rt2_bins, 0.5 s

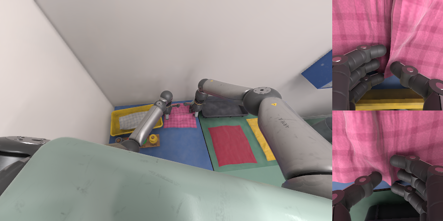R 602 -102 16, 0 1 -100, 97 25 1, 20, tips 0 -17 140, 23 13 143, 0 21 144, -23 11 143. L 536 104 15, 1 0 -100, -95 -30 -1, 14, tips 0 13 138, 23 -11 143, 0 -19 144, -23 -10 143. Base. Camera 123 15 777, 51 11 -85, 22 -98 0

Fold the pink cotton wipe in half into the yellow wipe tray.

0 128 128 128 128 128 128 255 128 134 128 128 120 127 128 120 128 128 120 127 128 128 128 128 128 128 255 128 125 128 128 134 127 128 134 127 128 135 128 128 128 128
